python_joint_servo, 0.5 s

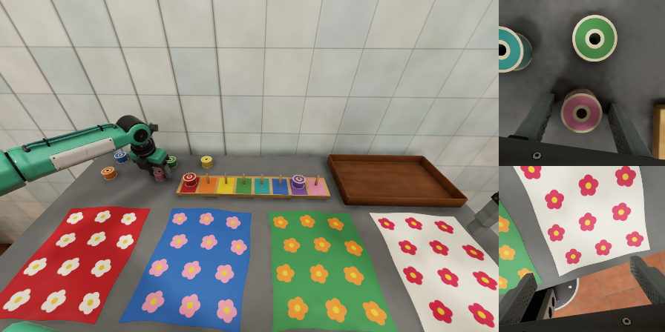R joints 139 76 -122 123 -72 98 -135, 426 -389 211, 0 0 -100, 0 -100 0, 110. L joints 82 65 -88 92 81 -75 25, 636 453 18, 20 0 -98, -6 -100 -1, 64. Torso joints 523. Base. Head 11 39. Camera 138 17 525, 76 15 -63, 20 -98 0
right.servo_j([2.434, 1.328, -2.123, 2.146, -1.253, 1.712, -2.356])
right.gripper.move(0.110)
left.servo_j([1.429, 1.134, -1.531, 1.608, 1.415, -1.305, 0.432])
left.gripper.move(0.064)
torso.move(0.523)
base.move(0.000, 0.000, 0.000)
head.move(0.200, 0.682)

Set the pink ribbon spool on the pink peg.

left.servo_j([1.429, 1.132, -1.530, 1.607, 1.416, -1.308, 0.432])
left.gripper.move(0.054)
